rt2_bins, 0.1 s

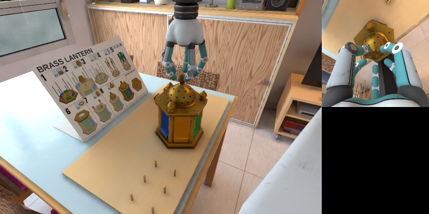R 492 -42 258, 0 0 -100, -98 -21 0, 49, tips 0 -32 147, 31 -10 147, 19 26 147, -19 26 147, -31 -10 147. Camera 146 329 488, 63 -52 -58, -64 -77 -1

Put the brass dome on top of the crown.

0 123 129 141 128 128 128 172 128 127 128 128 128 128 128 128 128 127 129 128 128 128 128
